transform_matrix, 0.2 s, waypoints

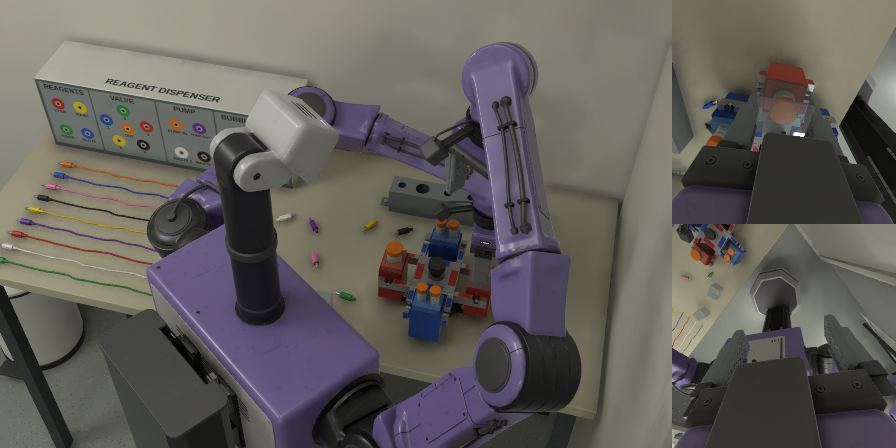R 334 -131 560, 0 0 -100, 0 -100 0, 94. L 547 24 146, 0 0 -100, -81 -58 -1, 57. Base. Camera -333 -680 1414, 42 55 -72, 78 -63 -2
right matrix: 1.000 0.001 0.000 0.334 0.001 -1.000 0.000 -0.131 0.000 0.000 -1.000 0.560; gripper: 0.094
left matrix: 0.580 -0.815 0.004 0.547 -0.815 -0.579 0.004 0.024 -0.001 -0.005 -1.000 0.146; gripper: 0.057
base: 0.000 0.000 0.000

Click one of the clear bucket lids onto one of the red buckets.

right matrix: 1.000 0.001 0.000 0.333 0.001 -1.000 0.001 -0.131 0.000 -0.001 -1.000 0.560
left matrix: 0.579 -0.815 0.005 0.547 -0.815 -0.579 0.003 0.024 0.000 -0.006 -1.000 0.143; gripper: 0.047
